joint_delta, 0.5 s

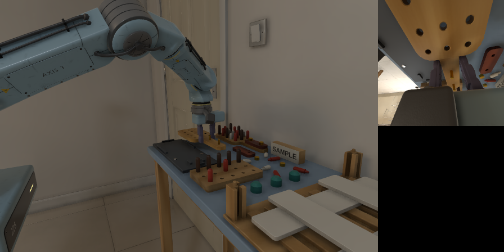R joints 11 65 50 72 -72 77 -71, 680 134 52, 0 -1 -100, 100 3 0, 31. Torso joints 499. Base. Camera 341 -554 278, 38 90 -23, 92 -40 -4

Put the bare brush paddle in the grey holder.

R555441521710492395659470 B500500500
